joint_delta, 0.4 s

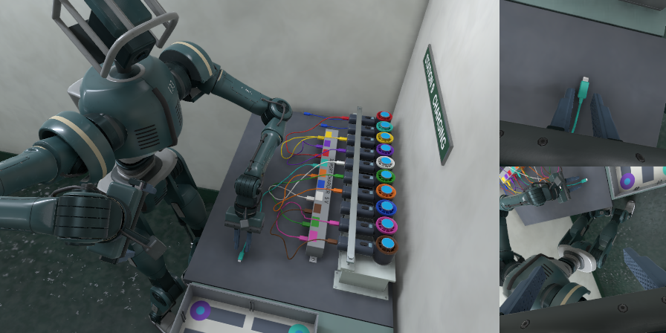R joints -25 118 41 90 -27 105 -166, 355 -313 469, -28 52 -81, 14 -81 -57, 110. L joints 61 24 -92 102 58 -63 7, 389 -24 45, 9 -33 -94, -96 -27 0, 24. Torso joints 458. Base. Camera 753 -563 1012, -38 61 -69, 85 52 -1

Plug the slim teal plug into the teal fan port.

L480481490462485522486500 B500500500
